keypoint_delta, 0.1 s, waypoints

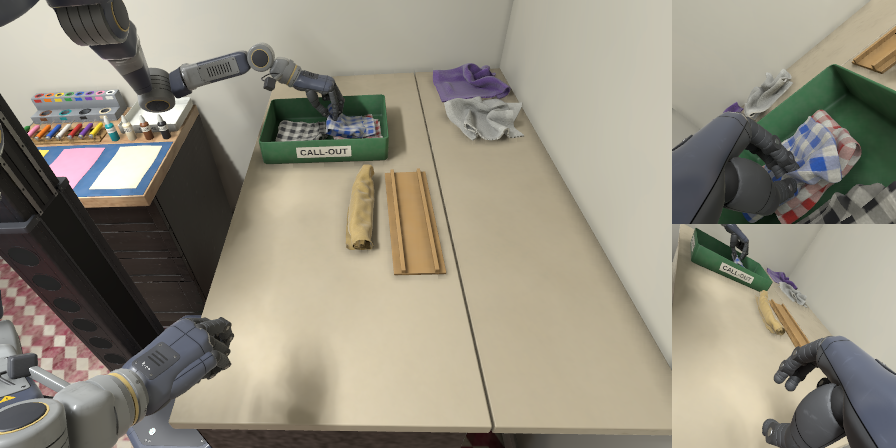R -214 518 281, 13 93 34, 55 -35 76, 38, tips 15 20 124, 24 73 126, 7 73 125, -10 40 66, -21 39 60. L -49 580 1026, 32 95 -5, -94 32 9, 0, tips 13 -40 124, 23 -52 125, 6 -55 126, -10 -43 56, -22 -42 51. Base. Camera 641, -5 70 72, 100 7 0

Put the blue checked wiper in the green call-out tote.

R500500500497502496502498503t500500500m500500500r500500500l500500500 L499506499500501501500501501t504483493i498508497m499510495r500501501l501501501 B500500500
